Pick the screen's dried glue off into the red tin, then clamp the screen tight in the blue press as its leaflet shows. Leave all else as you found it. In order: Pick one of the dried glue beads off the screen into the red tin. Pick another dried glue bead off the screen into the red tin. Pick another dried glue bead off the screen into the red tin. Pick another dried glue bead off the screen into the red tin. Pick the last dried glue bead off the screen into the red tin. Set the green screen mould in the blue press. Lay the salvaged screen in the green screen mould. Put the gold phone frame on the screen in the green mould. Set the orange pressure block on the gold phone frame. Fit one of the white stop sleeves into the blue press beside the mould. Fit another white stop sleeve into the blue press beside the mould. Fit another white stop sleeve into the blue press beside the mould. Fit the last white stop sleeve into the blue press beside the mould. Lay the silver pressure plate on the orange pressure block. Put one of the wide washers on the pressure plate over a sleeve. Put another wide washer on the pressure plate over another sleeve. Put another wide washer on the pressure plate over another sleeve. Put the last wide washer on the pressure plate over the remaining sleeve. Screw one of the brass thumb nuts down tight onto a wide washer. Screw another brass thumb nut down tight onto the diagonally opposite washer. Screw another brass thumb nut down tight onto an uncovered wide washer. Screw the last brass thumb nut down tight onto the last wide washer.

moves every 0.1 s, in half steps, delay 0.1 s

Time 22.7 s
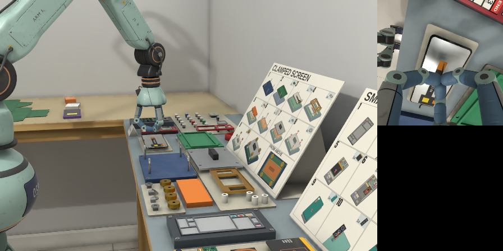C513 R472592612501600500600499505000t500493633i507505632m494504632e428467569

R604500502502486494500i496496497
R602500502503486492500t500504498m503498499
R602500504503486492500
R604500504503486492500
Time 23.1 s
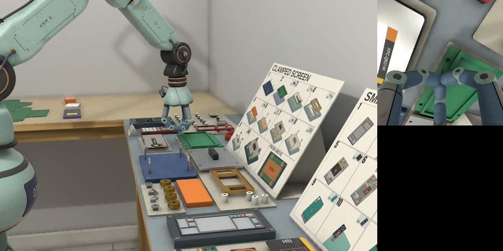C513 R494592613505600502599495515000t500493633i508505632m494504632e437476569

R602500502503486492500m503499498
R602500502503486492500
R604500502503486492500
R602500504502486494500
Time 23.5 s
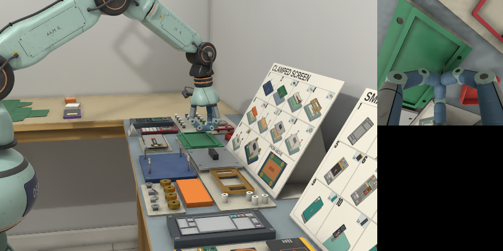C513 R517592613509600505596490525000t500493633i508505633m494503632e446488570

R596502504502488494500
R570512502502492494500
R540518501502494494500
R518512501
